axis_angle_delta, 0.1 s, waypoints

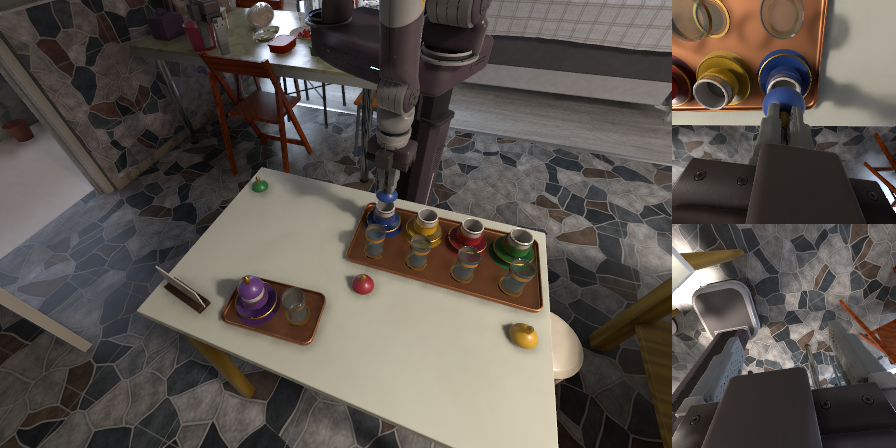R 278 -474 1098, 0 0 -100, 0 -100 0, 94. L 269 220 944, -1 0 -100, 24 -97 0, 12. Base. Camera 733 551 1433, -44 -50 -74, -72 69 -4

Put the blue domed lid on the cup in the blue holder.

right position: 0.0 0.0 0.0; rotation: -0.71 -0.71 -0.04 0.1
left position: 0.0 0.0 -2.0; rotation: -0.83 -0.30 -0.47 0.1; gripper: 0.7
base: 0.1 0.0 0.0
